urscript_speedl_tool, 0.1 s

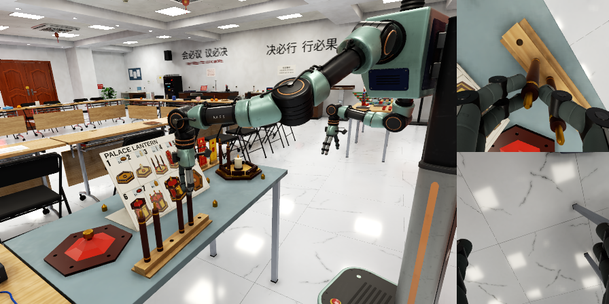R 591 421 1441, 0 100 0, -76 0 -65, 126, tips 0 -75 146, 12 74 147, -12 74 147. L -142 343 765, -2 100 6, 33 6 -94, 12, tips 0 14 145, 12 -15 146, -12 -14 146. Base. Camera 1249, -1 28 96, 100 3 0

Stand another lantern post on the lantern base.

speedl(in_tool([0.000, 0.000, 0.000, 0.00, 0.00, 0.00]), a=5) # right
rq_move(0) # right
set_thumb([0.000, 0.000, 0.000]) # right
set_index([0.000, 0.000, 0.000]) # right
set_middle([0.000, 0.000, 0.000]) # right
speedl(in_tool([0.014, -0.035, -0.070, 0.00, 0.00, 0.00]), a=5) # left
rq_move(255) # left
set_thumb([0.000, -0.062, -0.040]) # left
set_index([0.000, 0.047, -0.024]) # left
set_middle([0.000, 0.055, -0.025]) # left
set_base([0.000, 0.000, 0.00])
